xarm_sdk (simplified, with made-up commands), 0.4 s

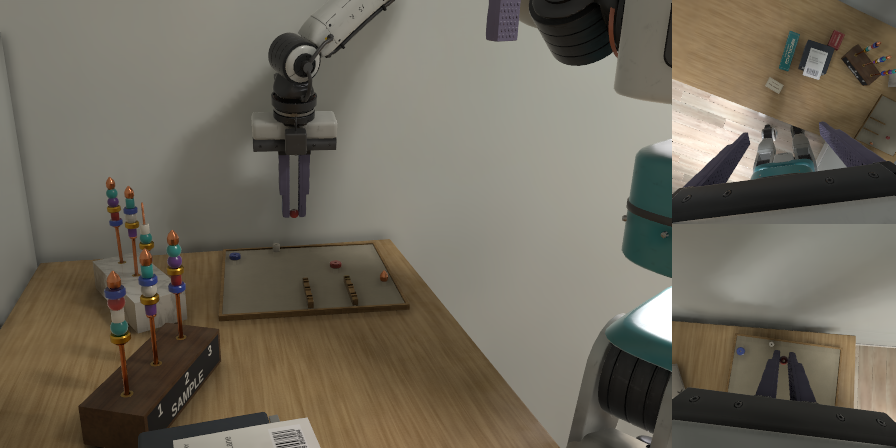R 129 -674 91, -14 -22 -97, -83 56 0, 15. L 369 -51 403, 0 0 -100, 0 -100 0, 128. Base. Camera 770 158 416, -63 -71 -32, -75 66 0
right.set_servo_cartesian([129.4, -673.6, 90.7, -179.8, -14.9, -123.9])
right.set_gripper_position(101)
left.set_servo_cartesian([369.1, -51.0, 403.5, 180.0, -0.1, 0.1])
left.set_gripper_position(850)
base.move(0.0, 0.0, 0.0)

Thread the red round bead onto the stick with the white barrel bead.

right.set_servo_cartesian([211.0, -658.6, 144.3, -180.0, -15.0, -123.7])
right.set_gripper_position(67)
left.set_servo_cartesian([369.5, -51.1, 403.3, 179.9, 0.0, 0.1])
